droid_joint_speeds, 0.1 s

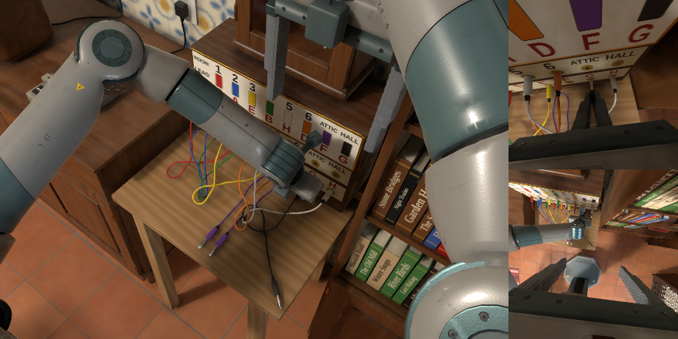R joints 143 13 -104 66 -42 110 -128, 529 -61 550, 0 0 -100, 6 -100 0, 128. L joints 111 12 -126 95 -102 56 92, 723 45 72, 45 3 -89, 6 -100 0, 12. Torso joints 523. Base. Camera 183 -230 917, 48 37 -79, 64 -77 3

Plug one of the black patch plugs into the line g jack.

[0.00, 0.00, 0.00, 0.00, 0.00, 0.00, 0.00, 0.00, -0.07, -0.03, 0.03, -0.26, 0.10, -0.02, -0.24, 1.00, 0.000, 0.000, 0.000, 0.00]
